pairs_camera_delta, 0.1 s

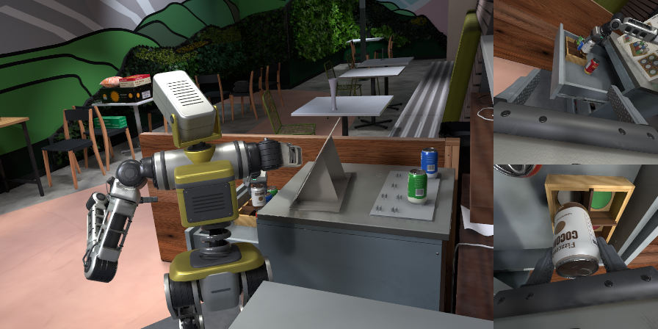R 55 130 2125, 16 73 66, -98 4 20, 65. L -399 142 1737, 65 3 76, 76 -14 -64, 110. Base. Camera 950, -10 -95 -31

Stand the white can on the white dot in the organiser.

R: position x=+2 y=+16 z=+5 rotation rx=+0.0 ry=+0.0 rz=+0.0 grip=-10 | L: position x=+0 y=+0 z=+0 | base forward=+0 left=+0 turn_left=+0.0
